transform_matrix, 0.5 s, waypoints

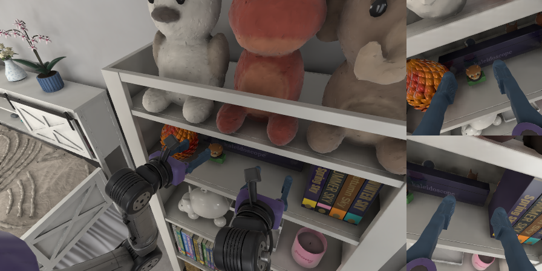R 509 -114 139, 98 0 -22, 0 -100 0, 55. L 515 89 149, 95 -14 -26, -15 -99 0, 55. Camera 138 -162 568, 67 39 -64, 46 -89 -7
right matrix: 0.222 -0.001 0.975 0.509 0.000 -1.000 -0.001 -0.114 0.975 0.001 -0.222 0.139; gripper: 0.055
left matrix: 0.257 -0.148 0.955 0.515 -0.038 -0.989 -0.143 0.089 0.966 0.001 -0.260 0.149; gripper: 0.055

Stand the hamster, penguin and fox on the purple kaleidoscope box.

right matrix: 0.223 -0.078 0.972 0.527 -0.218 -0.976 -0.029 -0.122 0.950 -0.205 -0.235 0.125; gripper: 0.049
left matrix: 0.255 -0.146 0.956 0.514 -0.037 -0.989 -0.141 0.089 0.966 0.000 -0.258 0.149
